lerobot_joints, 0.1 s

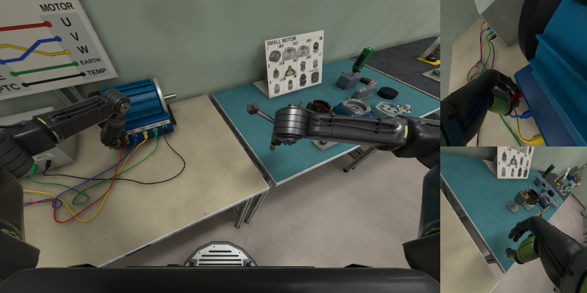R joints 85 46 -93 124 48 -100 116, 456 -194 143, 5 6 -100, 78 -62 0, 21, tips 15 28 124, 24 65 125, 6 65 125, -10 40 66, -21 39 60. L joints 78 47 -92 71 66 -96 143, 531 412 55, 14 -13 -98, 42 -89 18, 5, tips 14 -36 123, 24 -58 125, 3 -54 124, -10 -40 59, -21 -40 54. Torso joints 471. Base. Head 0 52. Camera 99 1 583, 62 0 -79, 0 -100 0
{"right_j1.pos": 84.7, "right_j2.pos": 46.3, "right_j3.pos": -92.7, "right_j4.pos": 124.1, "right_j5.pos": 48.3, "right_j6.pos": -99.6, "right_j7.pos": 116.0, "right_grip.pos": 22, "right_thumb_x.pos": 14.8, "right_thumb_y.pos": 28.4, "right_thumb_z.pos": 124.2, "right_index_x.pos": 23.5, "right_index_y.pos": 64.5, "right_index_z.pos": 125.4, "right_middle_x.pos": 6.3, "right_middle_y.pos": 64.8, "right_middle_z.pos": 125.3, "right_ring_x.pos": -9.8, "right_ring_y.pos": 40.2, "right_ring_z.pos": 65.9, "right_little_x.pos": -21.4, "right_little_y.pos": 38.7, "right_little_z.pos": 59.7, "left_j1.pos": 78.0, "left_j2.pos": 47.4, "left_j3.pos": -91.6, "left_j4.pos": 71.4, "left_j5.pos": 66.1, "left_j6.pos": -96.3, "left_j7.pos": 142.6, "left_grip.pos": 6, "left_thumb_x.pos": 14.2, "left_thumb_y.pos": -36.0, "left_thumb_z.pos": 123.2, "left_index_x.pos": 24.2, "left_index_y.pos": -58.4, "left_index_z.pos": 125.0, "left_middle_x.pos": 3.0, "left_middle_y.pos": -54.4, "left_middle_z.pos": 124.3, "left_ring_x.pos": -9.6, "left_ring_y.pos": -40.1, "left_ring_z.pos": 59.4, "left_little_x.pos": -20.8, "left_little_y.pos": -39.8, "left_little_z.pos": 54.3, "t1.pos": 471.2, "forward.pos": 0.0, "left.pos": 0.0, "turn_left.pos": 0.0, "pan.pos": 0.0, "tilt.pos": 51.6}

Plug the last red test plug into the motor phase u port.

{"right_j1.pos": 84.7, "right_j2.pos": 46.3, "right_j3.pos": -92.7, "right_j4.pos": 124.1, "right_j5.pos": 48.3, "right_j6.pos": -99.6, "right_j7.pos": 116.0, "right_grip.pos": 22, "right_thumb_x.pos": 15.0, "right_thumb_y.pos": 28.4, "right_thumb_z.pos": 124.2, "right_index_x.pos": 23.1, "right_index_y.pos": 64.8, "right_index_z.pos": 125.4, "right_middle_x.pos": 5.9, "right_middle_y.pos": 64.9, "right_middle_z.pos": 125.3, "right_ring_x.pos": -9.9, "right_ring_y.pos": 40.2, "right_ring_z.pos": 65.7, "right_little_x.pos": -21.0, "right_little_y.pos": 39.2, "right_little_z.pos": 59.4, "left_j1.pos": 77.9, "left_j2.pos": 47.4, "left_j3.pos": -91.3, "left_j4.pos": 71.2, "left_j5.pos": 65.8, "left_j6.pos": -95.7, "left_j7.pos": 143.2, "left_grip.pos": 0, "left_thumb_x.pos": 18.7, "left_thumb_y.pos": -66.5, "left_thumb_z.pos": 108.4, "left_index_x.pos": 20.7, "left_index_y.pos": -41.5, "left_index_z.pos": 118.0, "left_middle_x.pos": 5.4, "left_middle_y.pos": -39.9, "left_middle_z.pos": 116.5, "left_ring_x.pos": -9.6, "left_ring_y.pos": -41.1, "left_ring_z.pos": 57.4, "left_little_x.pos": -20.7, "left_little_y.pos": -39.7, "left_little_z.pos": 53.2, "t1.pos": 471.2, "forward.pos": 0.0, "left.pos": 0.0, "turn_left.pos": 0.0, "pan.pos": 0.1, "tilt.pos": 51.6}
